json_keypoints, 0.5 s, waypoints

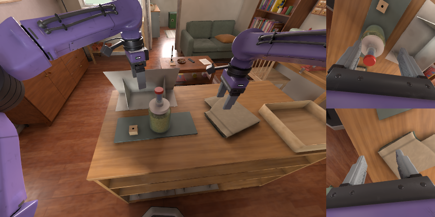R 518 -231 1100, 0 -1 -100, 100 5 0, 64. L 554 118 1166, 0 0 -100, 90 44 0, 80. Base. Head 2 46. Camera 131 4 1438, 70 3 -72, 4 -100 0
{"right": {"points": [517.9, -230.2, 1220.1, 475.4, -233.0, 1100.3, 559.7, -228.8, 1100.0]}, "left": {"points": [553.3, 118.4, 1286.3, 598.5, 139.8, 1166.4, 509.2, 96.0, 1166.2]}, "base": [0.0, 0.0, 0.000], "head": [0.040, 0.798]}

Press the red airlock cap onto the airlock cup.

{"right": {"points": [517.6, -230.3, 1220.1, 475.2, -233.2, 1100.2, 559.4, -228.9, 1100.0]}, "left": {"points": [533.2, 226.1, 1281.6, 577.9, 248.4, 1161.7, 488.5, 204.6, 1161.5]}, "head": [0.039, 0.798]}
